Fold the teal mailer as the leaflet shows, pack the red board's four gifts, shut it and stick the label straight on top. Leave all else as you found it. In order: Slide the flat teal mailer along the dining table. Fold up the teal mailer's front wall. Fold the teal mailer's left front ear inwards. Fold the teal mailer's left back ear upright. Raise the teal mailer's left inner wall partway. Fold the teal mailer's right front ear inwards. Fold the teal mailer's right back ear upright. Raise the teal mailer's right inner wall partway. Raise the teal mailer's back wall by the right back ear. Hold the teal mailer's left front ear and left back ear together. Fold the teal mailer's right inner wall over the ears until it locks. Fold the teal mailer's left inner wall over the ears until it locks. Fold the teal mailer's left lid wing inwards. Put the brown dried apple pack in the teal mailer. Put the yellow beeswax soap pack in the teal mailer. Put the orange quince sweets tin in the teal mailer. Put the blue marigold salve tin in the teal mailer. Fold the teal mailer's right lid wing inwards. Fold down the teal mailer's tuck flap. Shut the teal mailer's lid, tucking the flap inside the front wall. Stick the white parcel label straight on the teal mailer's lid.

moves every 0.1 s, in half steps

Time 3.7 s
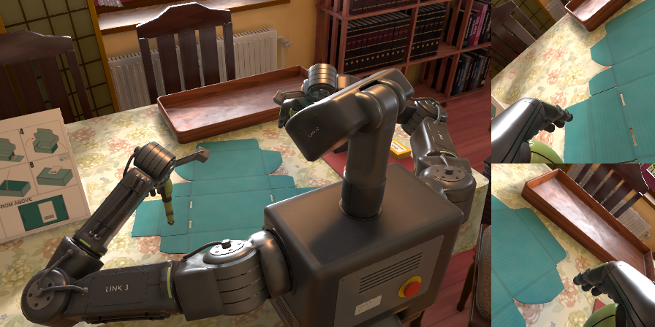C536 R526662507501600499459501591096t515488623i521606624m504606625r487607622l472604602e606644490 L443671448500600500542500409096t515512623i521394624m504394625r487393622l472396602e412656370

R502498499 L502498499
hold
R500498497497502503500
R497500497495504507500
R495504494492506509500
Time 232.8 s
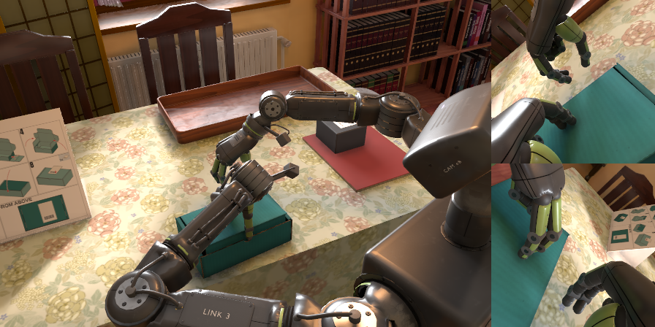C536 R484676476490599507409494460028t515525624i525569626m506569626r490540566l479539560e587632478 L488676438499600502547502412088t515504624i524403625m506398625r490460566l479460558e454643355

R591454531495528504500i499500499e603468527 L508518491l500500501
R597464529494530505500e611470520 L508516493i500499500m500509501
R602468522494532505500 L505512496i500499500
R601468515494532505500 L503506495m500507501
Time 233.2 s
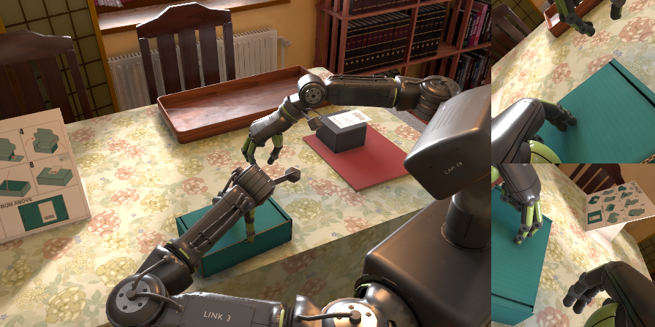C536 R507666483488599506402489484028t515525624i524568625m506569626r490540566l479539560e611626483 L489678437499600502547502412085t515503624i524403626m506402625r490460566l478461559e454644354

R601472499495532504500 L503472495m500507501e500478503
R602474483495532504500 L499432496e500458506
R601474470494530505500 L468422485502508499500m500499500
R602476464493530504500 L437444468503520500500m500495500
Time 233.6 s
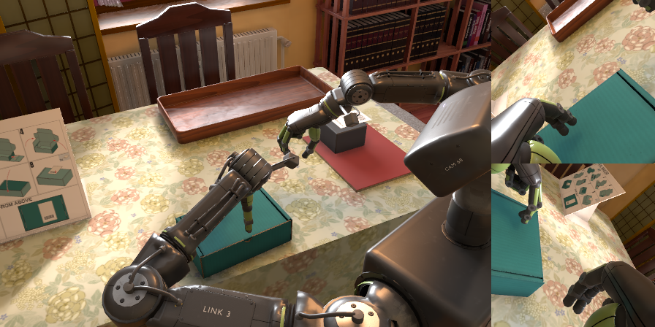C536 R529660481485599506402484508028t515525624i524568625m506569626r490540566l479539560e635623480 L486668436500600501545501411082t515503624i524403626m506408626r490460566l478461559e454638352

R597476462494532502500 L412464457506528500500
R590478463494530502500 L404476454508534501500
R558486475496518501500 L401482454508536501500
R522494491499506498500 L402482455508536501500
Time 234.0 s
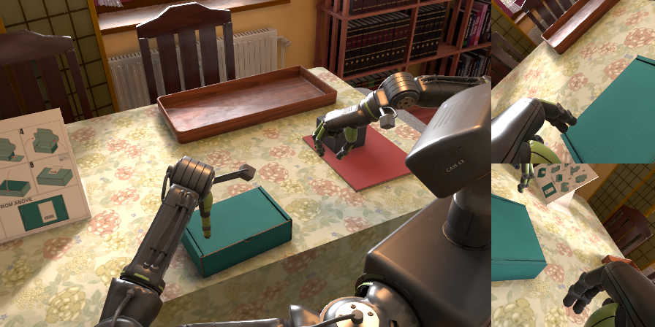C536 R547656474483598505406482528028t515525624i524568625m506569626r490540566l479539560e653626474 L466662426500600506522506403084t515503624i524403626m506404626r490460566l478461559e452640331

R502498499 L402482458508538501500
L404482457510538502500
L404480454510538502500
L404480454508536501500
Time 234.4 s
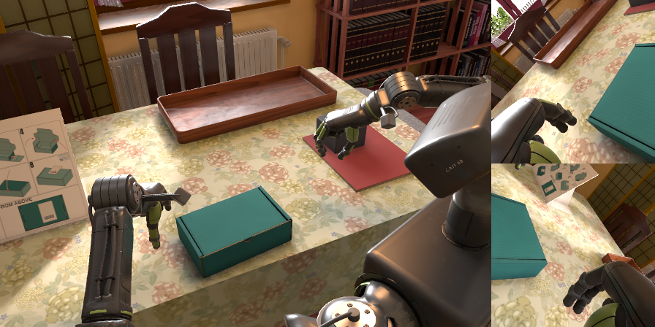C536 R547656474484599505406483528028t515525624i524568625m506569626r490540566l479539560e653626474 L448659418502599512498512401084t515503624i524403626m506404626r490460566l478461559e453642320

L405482456508536501500
L409484460508536503500
L441488475505524503500
hold
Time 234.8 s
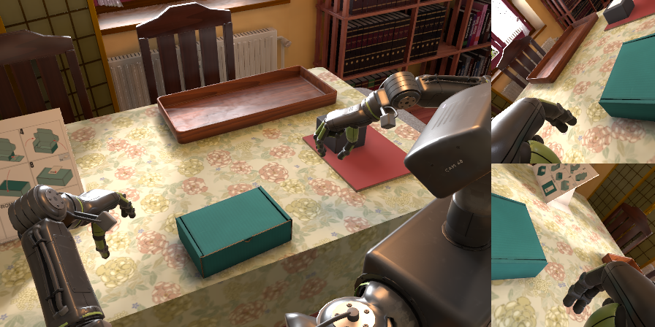C536 R547656474484599505406483528028t515525624i524568625m506569626r490540566l479539560e653626474 L427655409506598517472518406084t515503624i524403626m506404626r490460566l478461559e453642323

hold
L504498499498500501500
hold
hold
hold
